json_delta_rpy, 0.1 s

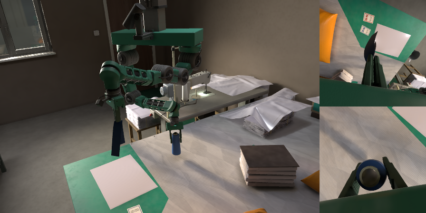R 191 197 828, 46 25 -85, 47 -88 0, 52. L 655 107 1208, 0 0 -100, -51 -86 0, 2. Base. Camera 1448 742 1727, -81 -42 -41, -43 90 -6

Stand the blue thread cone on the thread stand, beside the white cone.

{"right": {"position": {"x": 0.6, "y": -5.3, "z": 21.9}, "rotation": {"roll": 0.0, "pitch": 0.0, "yaw": -1.0}, "grip": 0.38}, "left": {"grip": 0.05}}
